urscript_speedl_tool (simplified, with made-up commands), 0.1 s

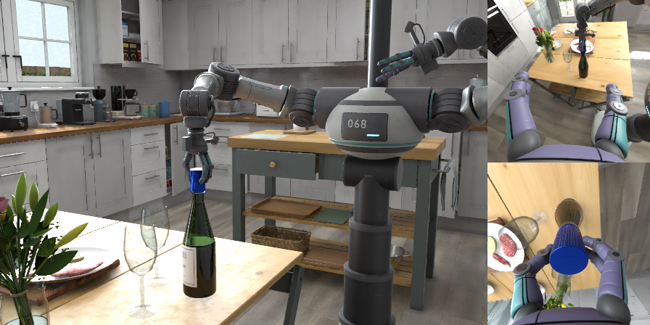R -109 214 1077, 0 100 1, 80 0 -59, 28, tips 0 -20 96, 8 20 97, -8 19 97. L 276 -21 957, -90 43 9, 21 23 95, 83, tips 0 50 96, 8 -49 97, -8 -49 97. Camera 495, 0 16 99, 100 0 0

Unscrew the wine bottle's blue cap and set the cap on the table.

right: speedl(in_tool([0.004, 0.000, -0.004, 0.01, -0.01, -1.62]), a=5)
right: rq_move(215)
right: set_thumb([0.000, -0.010, 0.005])
right: set_index([0.000, 0.012, 0.005])
right: set_middle([0.000, 0.011, 0.010])
left: speedl(in_tool([0.000, 0.000, 0.000, 0.00, 0.00, 0.00]), a=5)
left: rq_move(0)
left: set_thumb([0.000, 0.000, 0.000])
left: set_index([0.000, 0.000, 0.000])
left: set_middle([0.000, 0.000, 0.000])
